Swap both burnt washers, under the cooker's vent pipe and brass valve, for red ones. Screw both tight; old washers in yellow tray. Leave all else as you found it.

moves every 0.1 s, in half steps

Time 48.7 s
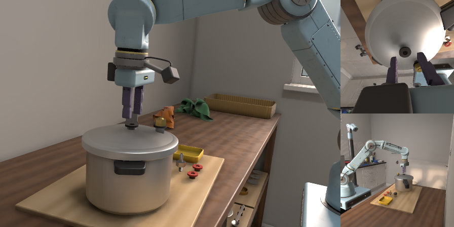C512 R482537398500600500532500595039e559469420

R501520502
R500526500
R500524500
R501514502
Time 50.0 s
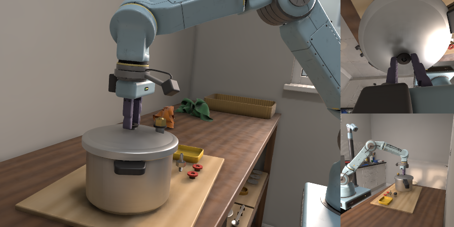C512 R482542399500600500532500595027e559469421

hold
R500500500500500500494
hold
hold
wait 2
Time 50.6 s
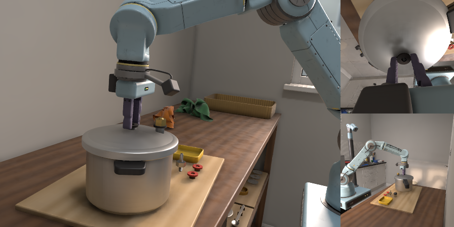C512 R482542399499600500532501595027e559469421

R500486500
R501470502
R504456509
R509452523
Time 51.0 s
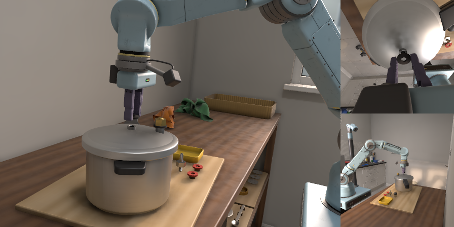C512 R483536400499600500532500595027e560468421

R525470553
R539492580
R543516592499502498500
R542534591
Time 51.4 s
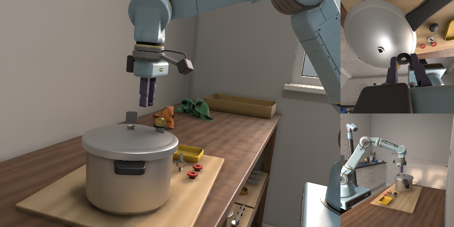C512 R490534415500600499533501594027e568462428

R540548589502500499500
R540552589
R540554584
R539556583
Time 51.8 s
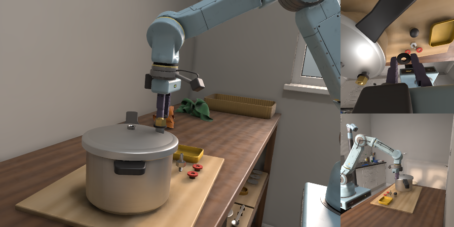C512 R499545434500600499533501594027e573459436

R539558583
R537562581
R537564581
R535564578
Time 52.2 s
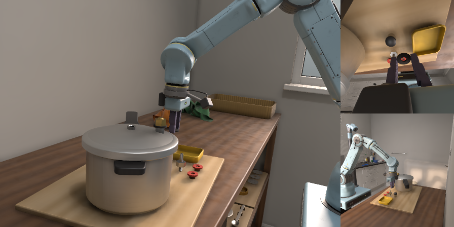C512 R507559452500600499533501594027e573460444

R533560572
R530556564
R521542544
R513528525
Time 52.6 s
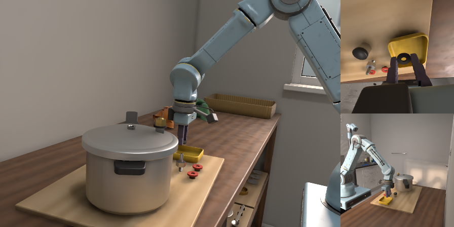C512 R514570466500600499533501594027e572463452

R505514511
hold
hold
hold
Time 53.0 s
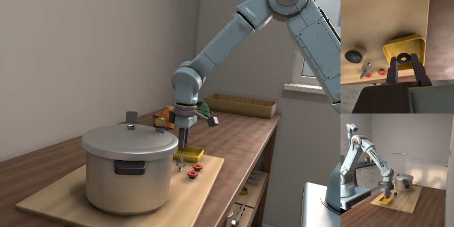C512 R514572467500600499533501594027e571464452

R500506500e497504507
R499516498e492508510
R499526498
R499530498
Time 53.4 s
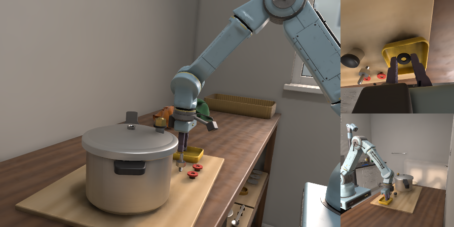C512 R514576467500600499533501594027e569466454

R498524501
R498518501
R500510500
hold
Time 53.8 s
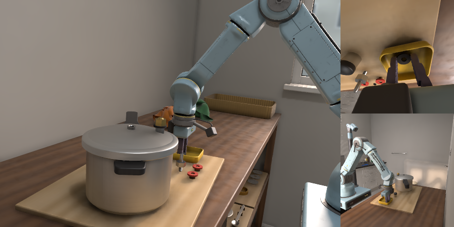C512 R514580467500600499533501594027e567468455

hold
hold
R499500498502500499511
hold
R500500500
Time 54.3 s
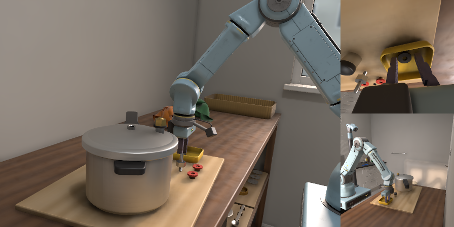C512 R514580467500600500533500594038e567468454

hold
hold
hold
R498498497
R498496494
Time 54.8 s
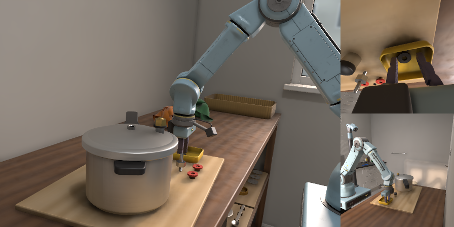C512 R514580467500600500533500594038e567468454

R499490496500498500500
R499484498
R500476500
R500468497
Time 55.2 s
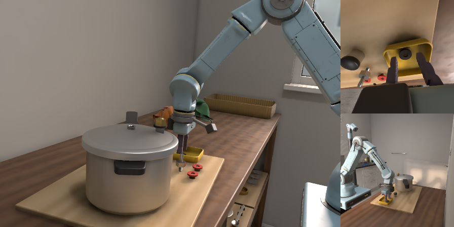C512 R514576466500600500532500595038e569466453

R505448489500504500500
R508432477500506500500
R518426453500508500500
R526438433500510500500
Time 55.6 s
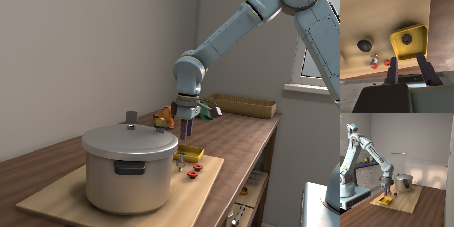C512 R516563460500600500536500593038e577459447

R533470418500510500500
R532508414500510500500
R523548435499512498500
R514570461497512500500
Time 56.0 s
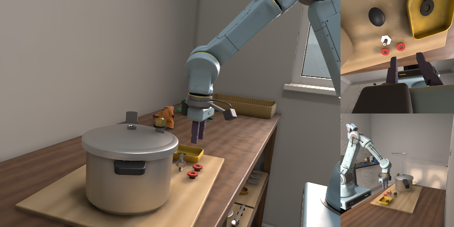C512 R522563444500600501544499590038e581455439

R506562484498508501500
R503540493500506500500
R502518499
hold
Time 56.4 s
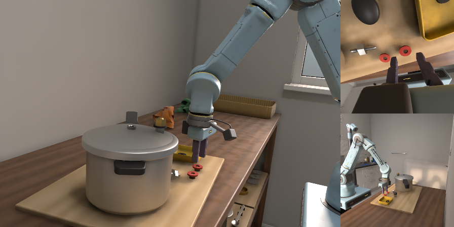C512 R523573441501600500548500588038e575458439

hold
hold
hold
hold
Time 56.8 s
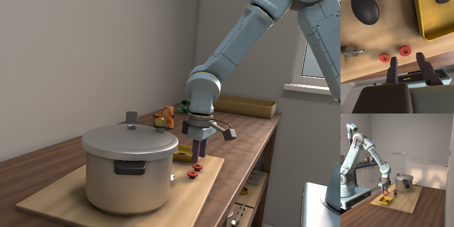C512 R523573441500600500548500588038e575458439

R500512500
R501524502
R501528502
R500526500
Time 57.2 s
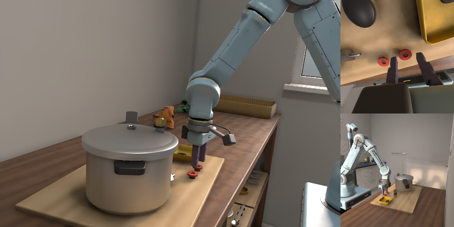C512 R523577442500600500548500588038e572460439

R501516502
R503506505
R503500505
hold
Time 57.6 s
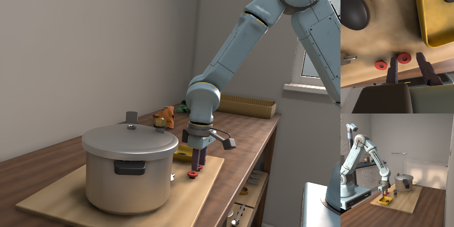C512 R524579442500600500548500588038e571461440

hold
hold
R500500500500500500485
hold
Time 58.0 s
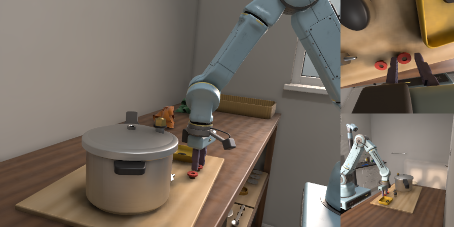C512 R524579442500600500548500588029e571461440

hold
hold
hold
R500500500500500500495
